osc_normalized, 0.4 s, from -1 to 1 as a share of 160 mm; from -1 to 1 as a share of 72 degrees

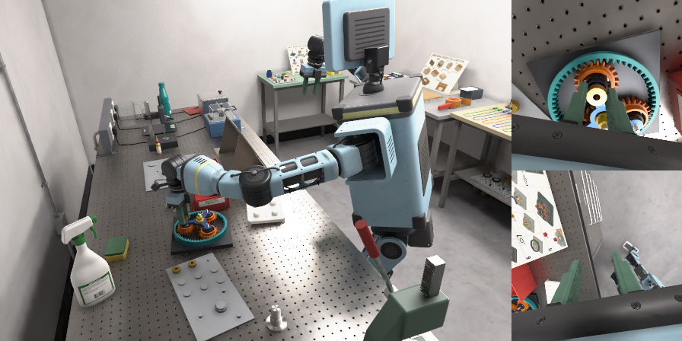R 367 -250 365, 19 -1 -98, -69 -72 -12, 41. L 581 463 78, 0 0 -100, 15 -99 0, 26. Base. Camera -192 1319 833, 43 -78 -46, -89 -46 -5

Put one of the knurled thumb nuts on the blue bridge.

[0.000, 0.000, 0.000, 0.000, 0.000, 0.000, 0.25, 0.002, -0.001, -0.002, 0.000, 0.000, 0.035, 0.25, 0.000, 0.000, 0.000]
